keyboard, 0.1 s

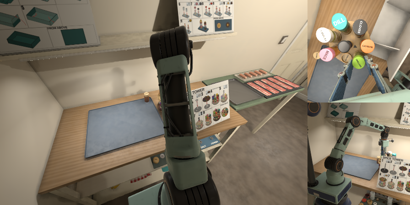R 116 501 635, 1 100 0, 87 -1 -49, 42. Base. Head -20 43. Camera 1577, 0 68 73, 100 0 0

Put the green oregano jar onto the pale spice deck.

> z15
